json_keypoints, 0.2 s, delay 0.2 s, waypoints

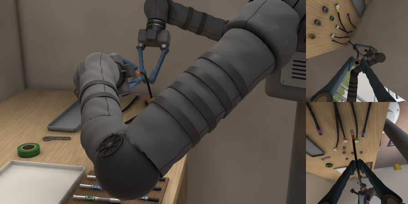R 563 -68 945, -22 54 -81, -92 -39 -1, 6. L 496 88 1002, 33 -91 -24, 40 -10 91, 20. Camera -199 946 1295, 56 -76 -32, -81 -59 -1
{"right": {"points": [588.7, -133.0, 1042.3, 574.5, -62.9, 945.1, 550.8, -72.9, 944.8]}, "left": {"points": [456.6, 197.8, 1031.1, 504.5, 86.5, 1020.4, 488.3, 90.4, 983.6]}}

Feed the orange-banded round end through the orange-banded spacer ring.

{"right": {"points": [584.6, -124.0, 1045.2, 568.4, -55.2, 947.7, 549.9, -63.0, 947.4]}, "left": {"points": [456.5, 197.8, 1031.2, 500.5, 87.5, 1011.3, 492.3, 89.4, 992.8]}}
